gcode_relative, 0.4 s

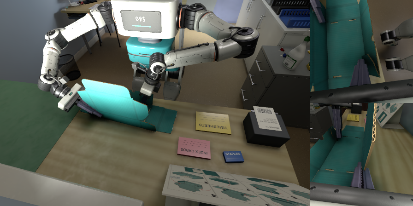R 528 -99 778, -2 79 -61, 100 -1 -4, 2. L 400 73 771, 1 -34 -94, -100 -1 0, 0. Base. Camera 859 323 1335, -62 -25 -74, -31 95 -6

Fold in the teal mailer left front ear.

T1 G91 G1 X0.0 Y0.0 Z0.0 A0.0 B0.0 C0.0 S0.0
T2 G91 G1 X14.1 Y5.6 Z19.7 A0.0 B0.0 C0.0 S0.4
